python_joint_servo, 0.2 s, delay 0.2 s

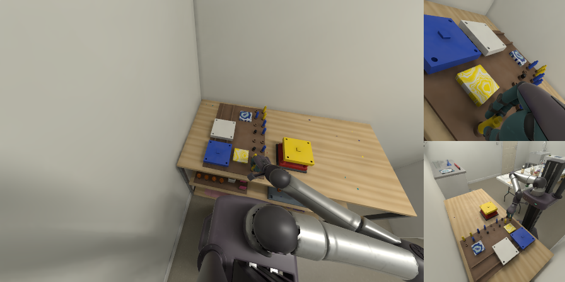R joints 90 95 66 144 33 -50 -127, 367 1 59, 9 3 -100, 94 33 10, 10, tips 15 34 125, 24 58 126, 6 60 126, -10 40 63, -21 39 57. Torso joints 728. Base. Camera 10 167 801, 54 12 -83, 21 -98 0
arm.servo_j([1.567, 1.661, 1.146, 2.522, 0.583, -0.870, -2.210])
arm.gripper.move(0.010)
arm.move_thumb(0.015, 0.034, 0.125)
arm.move_index(0.024, 0.058, 0.126)
arm.move_middle(0.006, 0.060, 0.126)
arm.move_ring(-0.010, 0.040, 0.063)
arm.move_little(-0.021, 0.039, 0.057)
torso.move(0.728)
base.move(0.000, 0.000, 0.000)

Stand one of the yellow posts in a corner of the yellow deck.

arm.servo_j([1.572, 1.588, 1.231, 2.544, 0.683, -0.861, -2.200])
arm.gripper.move(0.000)
arm.move_thumb(0.016, 0.043, 0.122)
arm.move_index(0.023, 0.053, 0.124)
arm.move_middle(0.006, 0.055, 0.124)
arm.move_ring(-0.010, 0.040, 0.059)
arm.move_little(-0.021, 0.040, 0.054)
